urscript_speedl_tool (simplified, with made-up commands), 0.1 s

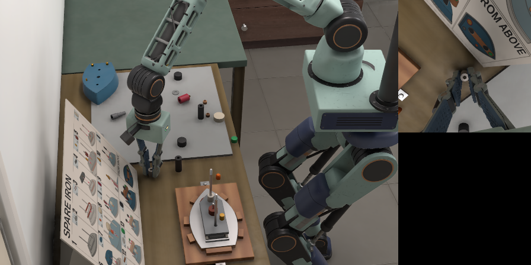R -119 1183 1189, 0 100 0, -94 0 33, 14. Base. Camera 1988, 0 66 75, 100 -1 0

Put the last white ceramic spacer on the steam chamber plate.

speedl(in_tool([0.004, -0.006, -0.051, 0.00, 0.00, 0.00]), a=5)
rq_move(243)
set_base([0.000, 0.000, 0.00])
